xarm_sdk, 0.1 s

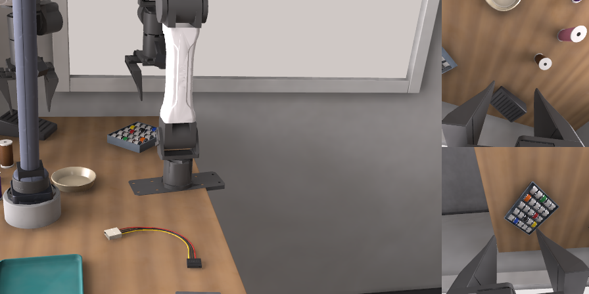R 304 -322 915, 3 0 -100, 4 100 0, 75. L 270 -24 915, 2 -1 -100, -3 100 -1, 75. Camera -983 59 1367, 84 -37 -40, -37 -93 7
right.set_servo_cartesian([304.1, -322.3, 915.5, 179.9, 1.8, 177.6])
right.set_gripper_position(850)
left.set_servo_cartesian([269.5, -24.2, 914.7, -179.2, 1.1, -178.5])
left.set_gripper_position(850)

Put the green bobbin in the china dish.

right.set_gripper_position(748)
